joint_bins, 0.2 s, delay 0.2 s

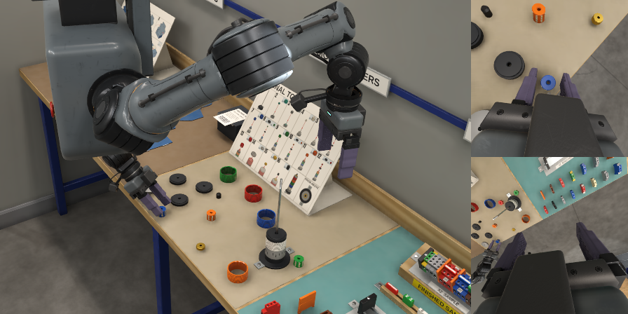R joints -34 137 45 112 -75 34 147, 446 -295 488, 0 0 -100, 0 -100 0, 94. L joints 20 61 -123 115 53 -20 34, 161 206 34, 55 -40 -73, -60 -80 0, 44. Torso joints 578. Base. Camera -47 -1212 1160, 24 80 -55, 96 -27 3

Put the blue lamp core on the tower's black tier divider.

128 128 128 128 128 128 128 255 128 128 128 127 128 128 128 58 128 128 128 128
